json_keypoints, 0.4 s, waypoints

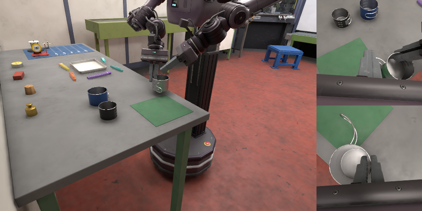R 475 243 62, 34 35 -87, 72 -69 1, 6. L 493 337 134, 62 -45 -64, -58 -81 0, 0. Camera 925 869 364, -53 -69 -48, -80 60 3
{"right": {"points": [434.4, 201.6, 166.9, 465.7, 252.2, 61.9, 484.6, 234.2, 62.1]}, "left": {"points": [418.1, 390.4, 211.4, 487.0, 328.5, 134.5, 498.6, 344.7, 134.4]}}

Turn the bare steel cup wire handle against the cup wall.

{"right": {"points": [474.6, 187.5, 171.2, 499.9, 239.7, 65.6, 516.5, 227.9, 65.7]}, "left": {"points": [441.6, 365.2, 176.5, 510.7, 304.4, 98.8, 522.2, 320.7, 98.8]}}
